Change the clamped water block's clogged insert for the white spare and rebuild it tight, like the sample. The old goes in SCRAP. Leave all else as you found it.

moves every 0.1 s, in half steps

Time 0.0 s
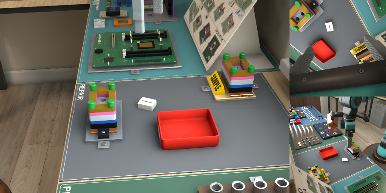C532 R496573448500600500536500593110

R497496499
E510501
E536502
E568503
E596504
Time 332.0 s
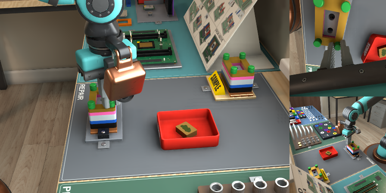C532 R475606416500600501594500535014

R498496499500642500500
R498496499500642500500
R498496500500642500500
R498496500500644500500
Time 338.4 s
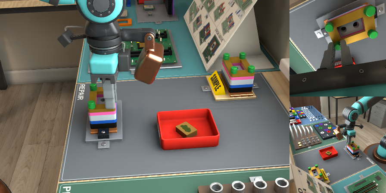C532 R475606416500600501518500598013

R498496500500642500500
R498496501500642500500
R498496501500642500500
R500496500500644500500
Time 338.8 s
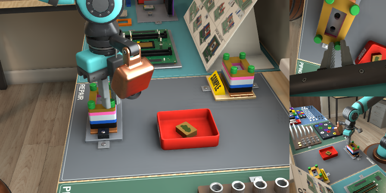C532 R475606416500600501584500554013

R498496499500644500500
R498496499500642500500
R498496500500642500500
R498496500500642500500
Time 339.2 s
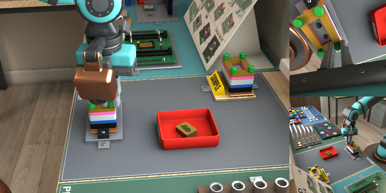C532 R475606416501600500597500475013

R498496501500642500500
R498496501500618500500
R500496500501574502500
R499496499501534501500
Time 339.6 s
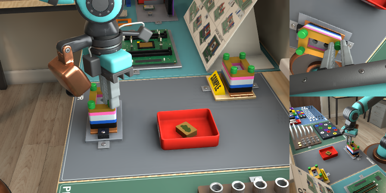C532 R475606416500600500559499419013

hold
hold
hold
R498496499501454498510
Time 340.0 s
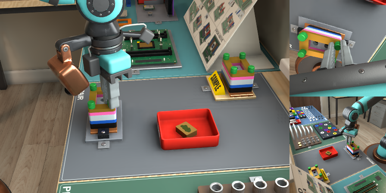C532 R475606416500600500555500416013

R498496499501410498509
R497496500500374500500
R497498500500362500500
R498498501500358500500
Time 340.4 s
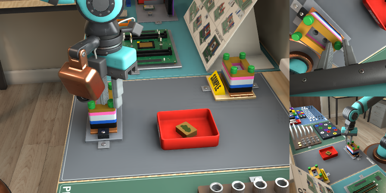C532 R475605416500600500592500461022

R498498501500358500500
R498498500500358498500
R498498500500358498500
R496498499500358498500
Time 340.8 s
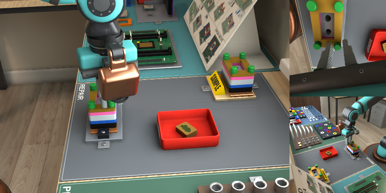C532 R475605416500600500595500531022

R496498498500356500500
R498498499500356500500
R499496499500358500500
R499496498500358500500
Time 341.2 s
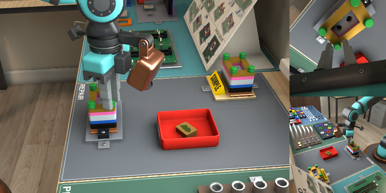C532 R475606416499600500532500595022

R497496499500358500500
R498498500502358500500
R498498500502358500500
R498498499500358500500
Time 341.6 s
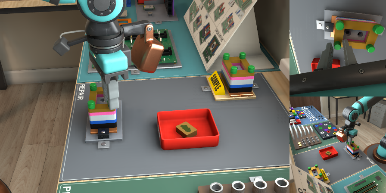C532 R475605416499600500453500588022

R498498499500358500500
R498498499500358500500
R499498498500356500500
R497498499500356500500
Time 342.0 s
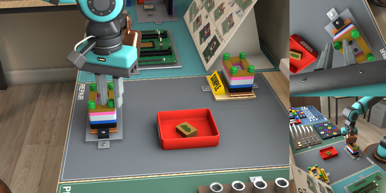C532 R475606416500600499403500525022

R498496499500358500500
R498496500500358500500
R498498500500358500500
R498498499500358500500
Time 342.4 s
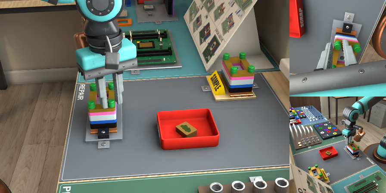C532 R475605416501600499416500446022

R498498499500364500500
R499498499500402500500
hold
hold
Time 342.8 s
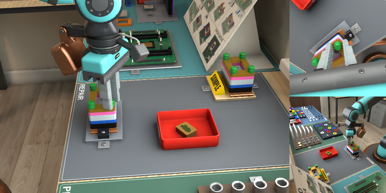C532 R475605416501600500462500407022

hold
hold
hold
R498496501500546500478
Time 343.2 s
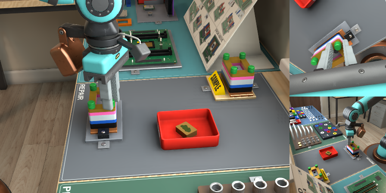C532 R475606416501600500463500407021

R498496501500590500500
R498496501500626500500
R497496499500638500500
R497496500500642500500
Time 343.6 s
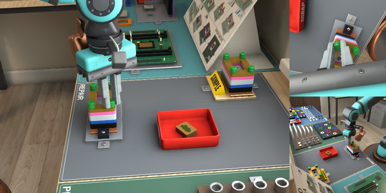C532 R475606416500600499412500452014

R497496501500642500500
R498496499500642500500
R498496500500642500500
R498496500500644500500
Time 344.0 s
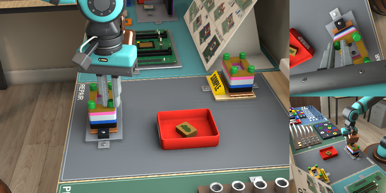C532 R475606416499600499402500521014

R498496500500644498500
R498496501499644498500
R498496501499642498500
R499496501501642499500
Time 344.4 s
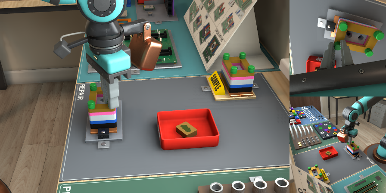C532 R475606416499600500458500591014

R500496500501642498500
R500496500501642498500
R500496500500642500500
R500496500500642500500
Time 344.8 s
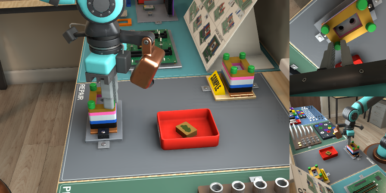C532 R475606416499600501528500596014

R500496500500642500500
R500496500500644500500
R500496500500644500500
R498496499498642499500
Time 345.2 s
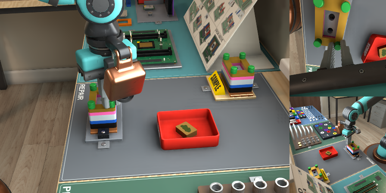C532 R475606416500600501594500535014

R498496499498642499500
R498496499500642500500
R498496500500642500500
R498496500500642500500
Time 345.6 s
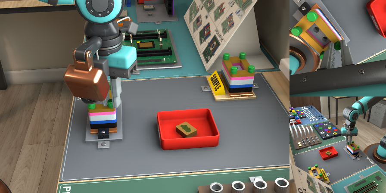C532 R475606416501600500594500465014

R498496501500636500500
R499496498500598500500
R499496499500554500500
hold
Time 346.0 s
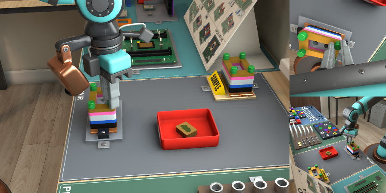C532 R475606416501600500555500417014

hold
hold
hold
R498496499500454500510
R498496499500408500508
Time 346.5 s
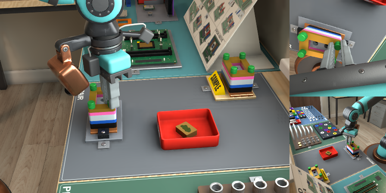C532 R475606416500600500558500419023

R497496500500374500500
R497498500500362500500
R497498499500358500500
R497498499500358500500
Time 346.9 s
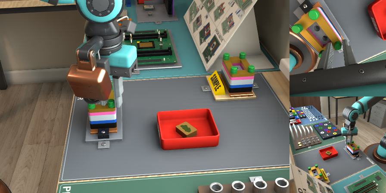C532 R475605416500600500598500481022

R498498500500358500500
R498498500500358500500
R498498500500356500500
R498498499500356500500
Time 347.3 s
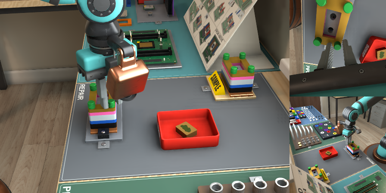C532 R475606416500600500581500559022

R497496500500358500500
R497496500501358499500
R497496499502358499500
R497498499502358499500
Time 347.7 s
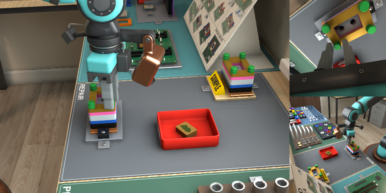C532 R475605416499600500522500597022

R498498498500358500500
R498498498500358500500
R498498499500356500500
R498498499500356500500
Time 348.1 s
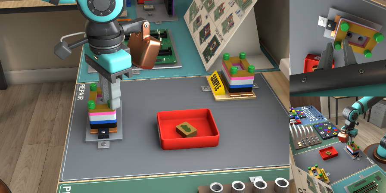C532 R475605416500600500436500577022

R498498499500358500500
R499498498500358500500
R497498499500358500500
R498496501500358500500
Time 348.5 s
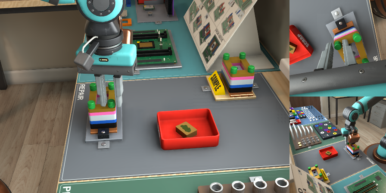C532 R475606416500600499400500505022

R498496500500358500500
R498496500500358500500
R498498499500356500500
R498498499500364500500
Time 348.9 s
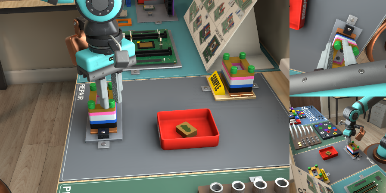C532 R475605416501600500428500430022

R499498499500402500500
hold
hold
hold
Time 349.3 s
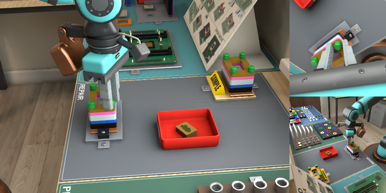C532 R475605416501600500464500407022

hold
hold
R498498501500546500478
R498498501500590500500
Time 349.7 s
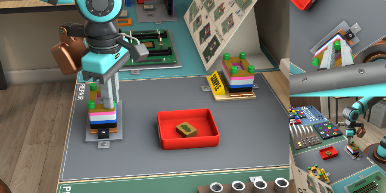C532 R475605416501600500453500412014

R498498501500626500500
R497498499500638500500
R497498500500640500500
R498498499500642500500
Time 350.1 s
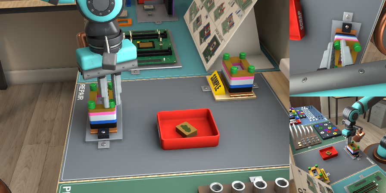C532 R475605416500600499405500470014

R498498499500642500500
R498498500500642500500
R498498500500642500500
R498498500500636500500
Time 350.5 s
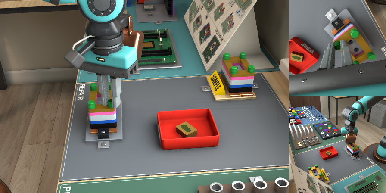C532 R475605416499600500413499549014

R498498501499612498500
R498498501499582498500
R499498501500560497500
R500498500501550498500
